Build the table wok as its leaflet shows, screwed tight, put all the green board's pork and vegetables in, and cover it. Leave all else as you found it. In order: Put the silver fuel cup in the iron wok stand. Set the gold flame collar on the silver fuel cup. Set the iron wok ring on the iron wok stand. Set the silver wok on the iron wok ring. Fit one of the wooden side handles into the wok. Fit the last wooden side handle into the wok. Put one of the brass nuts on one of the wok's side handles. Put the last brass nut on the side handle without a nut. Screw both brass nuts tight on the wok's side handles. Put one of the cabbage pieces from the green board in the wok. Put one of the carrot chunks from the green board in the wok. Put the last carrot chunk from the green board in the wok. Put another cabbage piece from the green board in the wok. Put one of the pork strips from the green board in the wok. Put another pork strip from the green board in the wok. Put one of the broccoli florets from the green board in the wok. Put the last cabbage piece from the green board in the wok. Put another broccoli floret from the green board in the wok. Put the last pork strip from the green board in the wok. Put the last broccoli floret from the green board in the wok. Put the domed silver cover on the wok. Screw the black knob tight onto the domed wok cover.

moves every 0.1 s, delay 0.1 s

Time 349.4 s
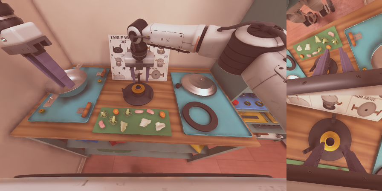C550 R495595356500599517600500499062e560524302 L432561311520598496407520530030e372523261 E500550

R555505471497496499500
R556510470497496499500
R556511470497495500500
R557511470497495500500
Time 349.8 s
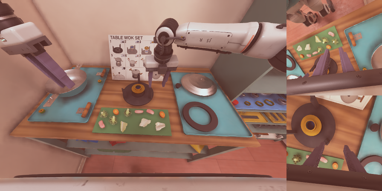C550 R520593343499599515600500506062e587522296 L432561311520598496407520530030e372523261 E500550

R556511470497496499500e550503470
R556511471497496499500e548503465
R556510471497495499500
R557510470498495499500
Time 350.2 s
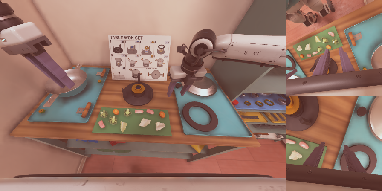C550 R544597330498599513599500513062e610524283 L432561311520598496407520530030e372523261 E500550

R556511471498496499500
R553512472497496500500
R548513475497496500500
R534515482
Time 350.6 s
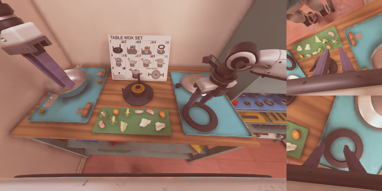C550 R568602318497599510598501520062e627529263 L432561311520598496407520530030e372523261 E500550

R518514491499499499500
R507508497
hold
hold
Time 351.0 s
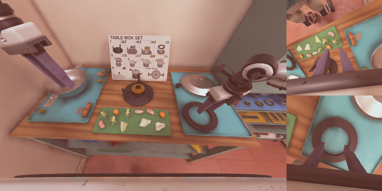C550 R578607313497600508597501523062e632532253 L432561311520598496407520530030e372523261 E500550

hold
R500504501500500500509
R500509501
R500516502
R500521502
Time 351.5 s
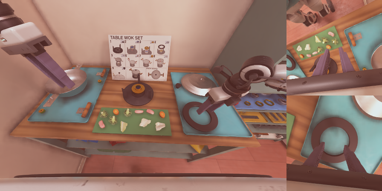C550 R578609313498600508597500523062e632532254 L432561311520598496407520530030e372523261 E500550

R500524502501500499500e497502506
R501523502
R501518502
R500512501
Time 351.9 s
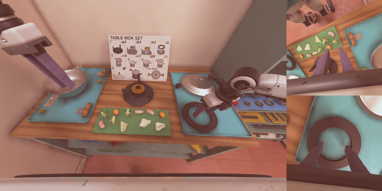C550 R578619314499600509597499522071e631534256 L432561311520598496407520530030e372523261 E500550

R499505500
R500501500
hold
hold
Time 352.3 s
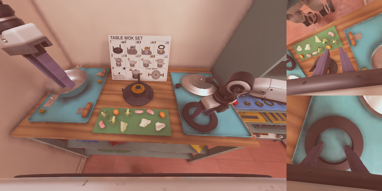C550 R578622314499600509597499523071e630535257 L432561311520598496407520530030e372523261 E500550

hold
R500500500500500500529
R500501500
hold
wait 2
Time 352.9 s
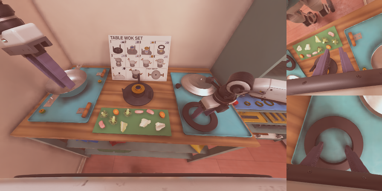C550 R578622315499600509597499522079e630535257 L432561311520598496407520530030e372523261 E500550

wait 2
R500499500
R500491500
R500479500
R498457503
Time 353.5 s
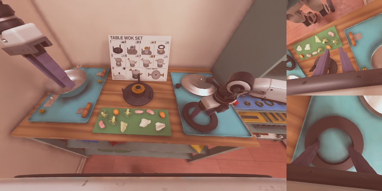C550 R578622314499600508597500522094e630535256 L432561311520598496407520530030e372523261 E500550

R494441503
R483439509
R469447516e484478528
R453464524e474478542
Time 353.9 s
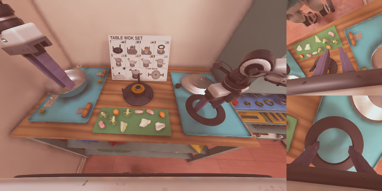C550 R575602316499600508597499522094e630530257 L432561311520598496407520530030e371523261 E500550

R444480528e465483549
R439491528e458488550
R440494529501500501500e455491545
R439495529
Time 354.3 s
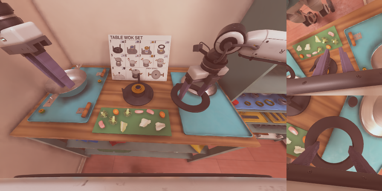C550 R553593327499600508598499522094e615523277 L432561311520598496407520530030e372522261 E500550

R439494530
R439494530
R440495530
R440494530
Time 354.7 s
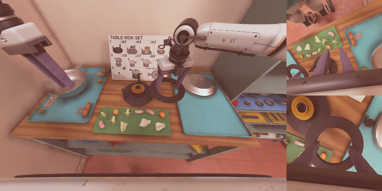C550 R527593339499600508598500522094e592522294 L432561311520598496407520530030e372522261 E500550

R440494530
R441495529
R446498526
R462501519
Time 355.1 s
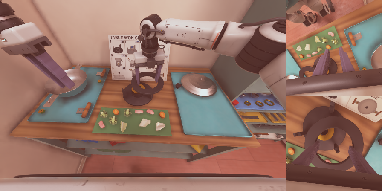C550 R502593352499600507597500522094e563524301 L432561311520598496407520530030e372522261 E500550

R479503512
R493501506
hold
hold
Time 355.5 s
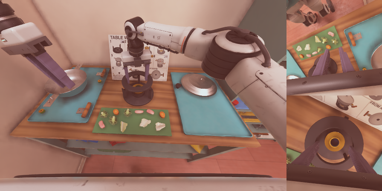C550 R490595357498600508597500522094e547527301 L432561311520598496407520530030e372523261 E500550

hold
hold
R500495500
hold
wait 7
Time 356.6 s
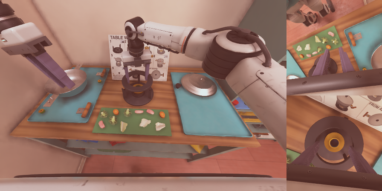C550 R490595357498600509597500522094e547527301 L432561311520598496407520530030e372523261 E500550

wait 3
R500501499
R500506499
R501509499
R501508499
R501506499
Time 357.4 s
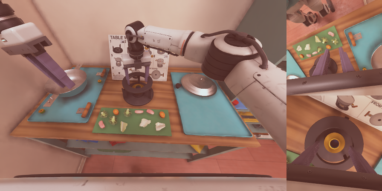C550 R490598357498600509597500522094e548529301 L432561311520598496407520530030e372523261 E500550

R500503499
R500502499
R500502499
R500500499
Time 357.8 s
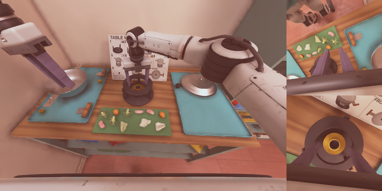C550 R490603357498600509597500522094e548531301 L432561311520598496407520530030e372523261 E500550

hold
hold
hold
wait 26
R500500499499500500490 L498504506500499503497
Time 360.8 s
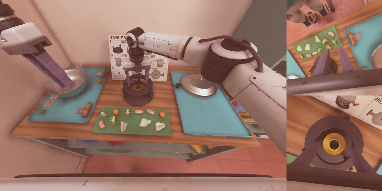C550 R490603358498600509597500522094e548531301 L432561311520598496407520530030e372523261 E500550

R500500499499500500490 L494510515500498507497
R500500499500500500490 L490519528501496512500
L486526538502495517500
R500500500500500500490 L484529545502494520500
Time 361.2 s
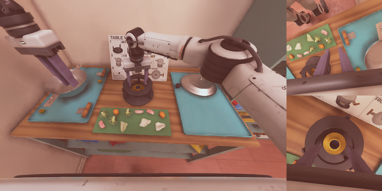C550 R490603357498600509597500522084e548531302 L428567320507600497404508526027e375522266 E500550

R500499501 L483530548503494521500
R500492500 L482530548504494521500
R502481499 L482530548505494521500
R509467494499500500500 L482529548505494521500e538503530
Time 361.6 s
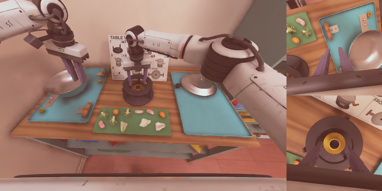C550 R490600357498600509597500522074e548531301 L421580340477597499404477517027e387522281 E500550

R519457488e527472499 L483529548505494521500
R532459479498500500500 L483528546506495521500
R541466472 L483527541506496519500
R546473468497500499500 L486522528505498512500
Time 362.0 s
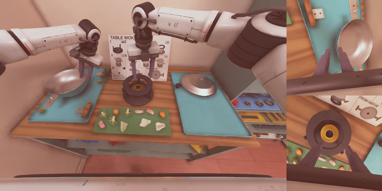C550 R500584351498600507597500522074e559520301 L413592359449586501414449507027e406526294 E500550

R548476467497500499500 L490515515
R548477466497500499500 L494508506
R548477466497500499500
R549478466496500499500
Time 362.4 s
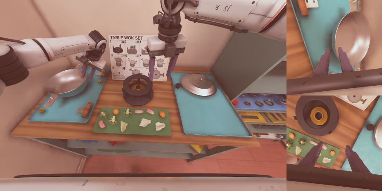C550 R521573337499600505597500523074e583514296 L410598365443582503418443504027e414531298 E500550

R548477467e543491474
R547478468497500499500e540492472
R543480470497500499500 L499500500
R532485478497500499500
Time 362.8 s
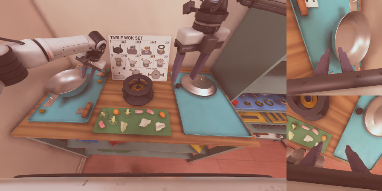C550 R541563323499600503597500523074e603511284 L410598365443582503418443504027e413531298 E500550

R521491486
R510496493
hold
hold
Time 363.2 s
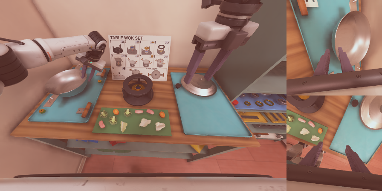C550 R549560317500600501597500523074e611511278 L409598365443582503418443504027e413531298 E500550

hold
L499504500
L496509500500499500500
L490516501
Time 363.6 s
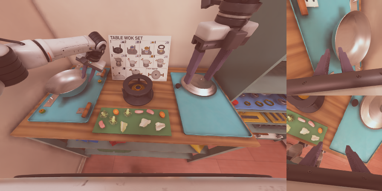C550 R549560317500600500597500523074e611511278 L409599365443582503418443504027e413531298 E500550

L487522501
R500500500 L484525501
L483526501500499500500
L483525501
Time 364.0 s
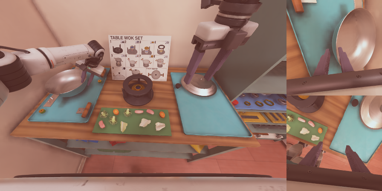C550 R549560317500600500597500523074e611511278 L403609366443582502418443504027e412536297 E500550

L484524501
L487517501
L492511500
hold
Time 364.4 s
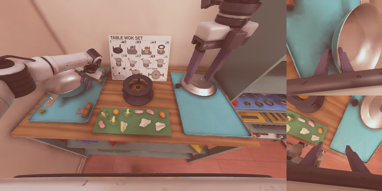C550 R549560317500600500597500523074e611511278 L397618366443582502418443503027e411541297 E500550

hold
hold
hold
L500500500500500500473
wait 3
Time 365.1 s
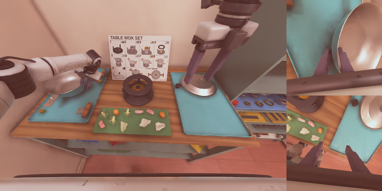C550 R549560317500600500597500523074e611511278 L396618366443582502418443503027e411541297 E500550

hold
hold
hold
L497494501501500505500
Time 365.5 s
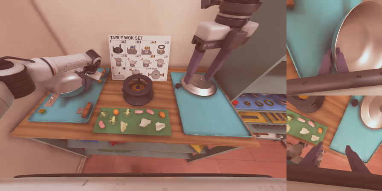C550 R549560317500600500597500523074e611511278 L397619366444583502417444503013e410541296 E500550

L496490501501500509500
L497486501501500510500
L499485500501501510500
L500485500501501511500
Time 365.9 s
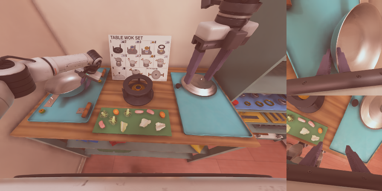C550 R549560317500600500597500523074e611511278 L396617366440580502420440503020e411541297 E500550

L500485500500500510500
L501483500500500508500
R501500499 L504481498
L516476493501500506500
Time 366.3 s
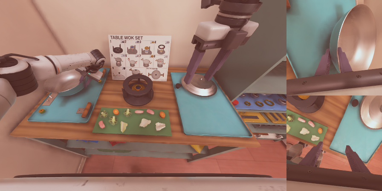C550 R549560317500600500597500523074e611510278 L397613366434575503425434504023e413539297 E500550

L528474488
L540474485
L545477481
L547478480
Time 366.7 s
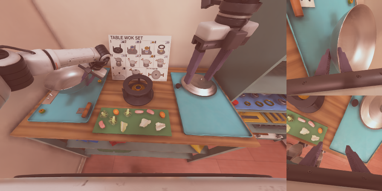C550 R549560317500600500597500523074e611511278 L407604362433574503426433503023e414535298 E500550

L548479480e524483505
L549479480e530473504
L547479480499501504500e533471503
L540483484498506502500e522477500
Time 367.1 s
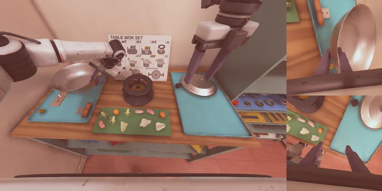C550 R549560317500600500597500523074e611510278 L428597353433574503426433503023e422527299 E500550

L532487488496513498500e505484497
L525490491495517496500e494487495
L522490493495518496500e492488495
L523490493496519497500e492489495
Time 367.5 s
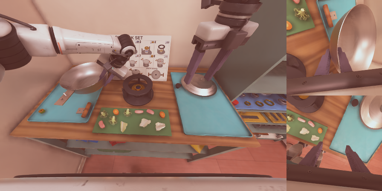C550 R549560317500600500597500523074e611511278 L441592349439578510423438516023e424519299 E500550

L524490494498520498500e493489495
L523490494499520499500e493490495
L522489494500519499500e493490495
L522490494500519499500e493491495
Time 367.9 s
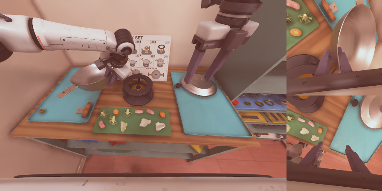C550 R549560317500600500597500523074e611511278 L452589346454586523427448546023e418515296 E500550

L522489494502520500500e493491495
L523489494503521500500e495492496
L523488494504520501500e494493496
L523489494506520501500e493497497
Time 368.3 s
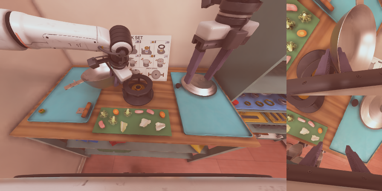C550 R549560317500600500597500523074e611510278 L462587343468588535443453567023e414513294 E500550

L523488495507520502500e493499498
L523488494507520502500e495497498
L523489494508520502500e496493497
L523490495510520503500e497492497
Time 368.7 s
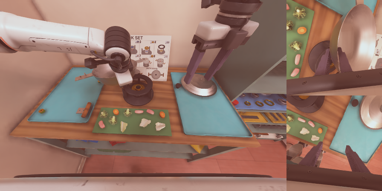C550 R549560317500600500597500523074e611510278 L472584341483586547465450579023e411513293 E500550

L523491494511519503500e499493498
L524494494512519503500e499497500
L523498494512519504500e500498501
L517503496511516504500e499501501
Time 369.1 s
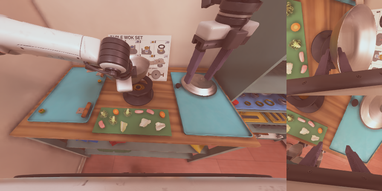C550 R549560317500600500597500523074e611510278 L481582339496581558488442580023e410512293 E500550

L511506499511513503500e497504502
L505507500508507502500e497505502
L502506499505503501500e498504502
L501502500505500500500e498503502
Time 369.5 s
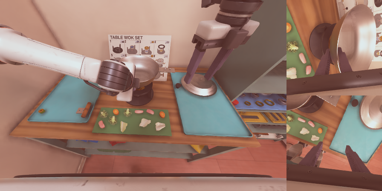C550 R549559317500600500597500523074e611510278 L487586337507575566510433574023e411513293 E500550

Le498501501
hold
hold
L501500503504500500500
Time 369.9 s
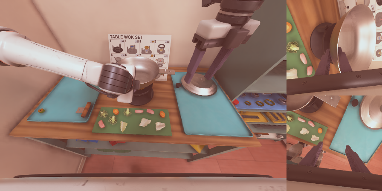C550 R549559317500600500597500523074e610510278 L488587337507574566511433574023e411514294 E500550

L501507504503499501500e503503504
L501511502e503505505
L501509501e501506504
L501507499504500500500e499506503
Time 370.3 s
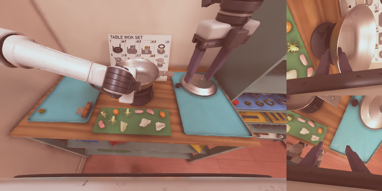C550 R549559317500600500597500523074e610510278 L488592338506575565511434575023e413516295 E500550

L500503500e498505502
L500501500e498502501
L500502500505500499500e499502501
L500501500
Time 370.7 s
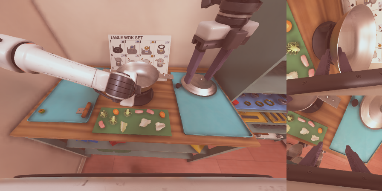C550 R549560317500600500597500523074e611510278 L488596338507575566511434574023e413519296 E500550

hold
hold
hold
L500497499
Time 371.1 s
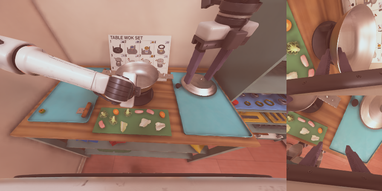C550 R549560317500600500597500523074e611511278 L488597338508574567510433574023e413520296 E500550

hold
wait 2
L500497498503500501500
hold
hold
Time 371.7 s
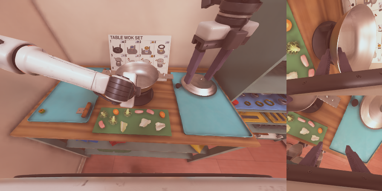C550 R549560317500600500597500523074e611511278 L488596338507574566510433574023e413519296 E500550

hold
R501500499500501500500 L500496500503500501511
R508500499500503500500 L500499500500500499500
R519499499500506500500
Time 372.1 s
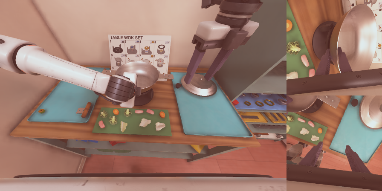C550 R550560317500600500598500521074e611511278 L488596338507575566511434574023e413519296 E500550

R535499499500510500500
R548500500500515500500
R556500500500518500500
R558500500500518500500e523510471 L499501499
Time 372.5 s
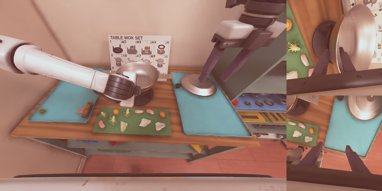C550 R563560317500600500600500507074e618514271 L488596338508575566510434574034e412519296 E500550

R557500500500518500500e520508471 L499495495501500500500
R552500500500516500500 L498487488
R539500500500512499500 L494473477
R525500500500508499500 L488463471500499499500
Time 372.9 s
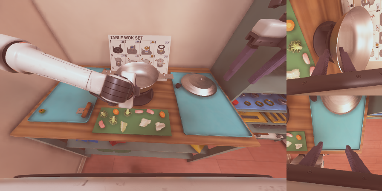C550 R587560317499600500598501481074e627518259 L488593336508574567510433573034e412518295 E500550

R511499500 L474463480499493494500
R503499500500501499500 L461471494498485488500e457491473
L455483509496477482500
R499500500 L456493519496472477500
